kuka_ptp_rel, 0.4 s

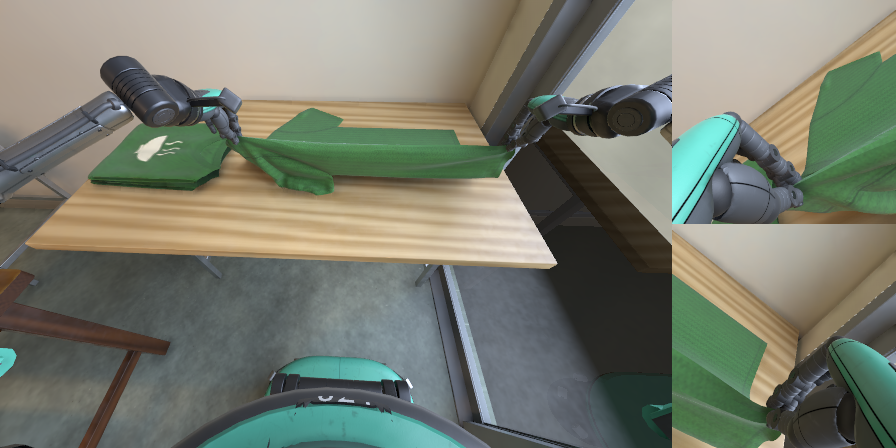R joints 40 68 -24 108 50 -57 31, 591 -355 964, 27 0 -96, 96 0 27, 0, tips 15 40 125, 22 53 126, 6 54 126, -13 46 122, -27 49 109. L joints 63 64 -52 114 40 -64 50, 593 260 966, 28 1 -96, -96 -1 -28, 0, tips 16 -38 126, 22 -52 126, 9 -52 126, -13 -47 121, -28 -49 109. Torso joints 221. Base. Head 3 46. Camera 144 4 1261, 58 4 -81, 5 -100 -1

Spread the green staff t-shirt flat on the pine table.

R: PTP_REL {A1 -5.93, A2 4.34, A3 1.67, A4 3.67, A5 -1.16, A6 4.10, A7 4.35}
L: PTP_REL {A1 -3.09, A2 2.97, A3 -0.15, A4 3.64, A5 -2.61, A6 1.89, A7 3.35}
